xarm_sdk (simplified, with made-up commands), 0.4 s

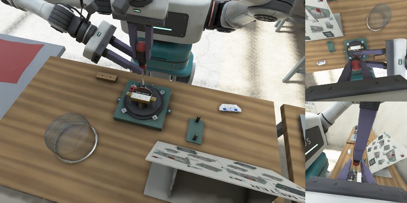R 329 -19 1129, 2 88 -48, 100 -3 0, 36. L 329 -13 1180, 0 0 -100, -3 -100 0, 29. Base. Camera 747 111 1586, -53 -11 -84, -22 97 1
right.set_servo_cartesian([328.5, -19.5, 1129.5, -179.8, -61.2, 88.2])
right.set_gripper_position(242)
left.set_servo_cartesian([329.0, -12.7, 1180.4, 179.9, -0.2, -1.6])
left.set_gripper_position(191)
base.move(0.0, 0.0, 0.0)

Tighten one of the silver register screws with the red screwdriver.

right.set_servo_cartesian([328.4, -24.4, 1129.6, -179.8, -61.2, 88.2])
right.set_gripper_position(374)
left.set_servo_cartesian([329.1, -12.8, 1180.5, 179.8, -0.1, -1.6])
left.set_gripper_position(124)
